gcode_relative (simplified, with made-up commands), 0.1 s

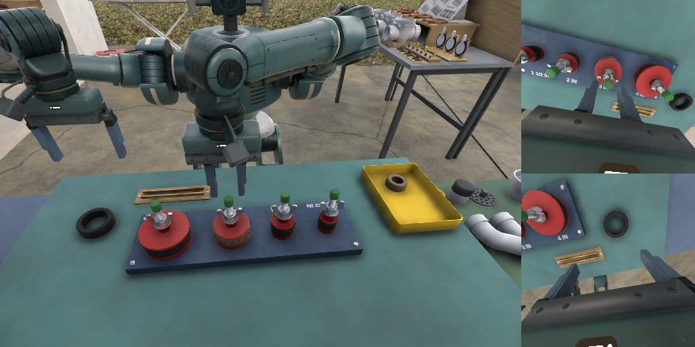R 389 -290 171, 0 0 -100, -1 -100 0, 110. L 498 -24 154, 0 0 -100, -1 -100 0, 36. Base. Camera 837 -4 473, -76 8 -65, 10 99 1

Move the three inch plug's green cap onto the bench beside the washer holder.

T2 G91 G1 X0.0 Y0.0 Z-7.0 A0.0 B0.0 C0.0 S30.8
